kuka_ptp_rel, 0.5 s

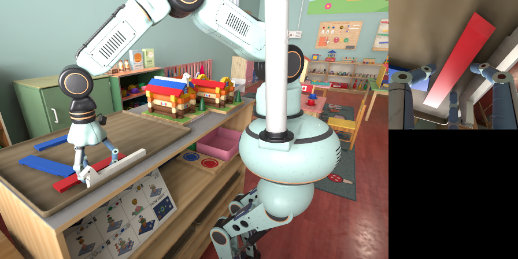R joints -55 49 78 -9 48 -118, 318 499 842, 0 0 -100, -100 2 0, 75, tips 0 -45 147, 40 23 147, -39 23 146. Torso joints 265. Base. Camera -218 783 1197, 51 -76 -40, -83 -56 1

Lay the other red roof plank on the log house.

GRIP(38.8)
SET_thumb({thumb_x 0.0, thumb_y 23.7, thumb_z -1.2})
SET_index({index_x -14.8, index_y -9.1, index_z -1.2})
SET_middle({middle_x 14.6, middle_y -10.4, middle_z -0.2})
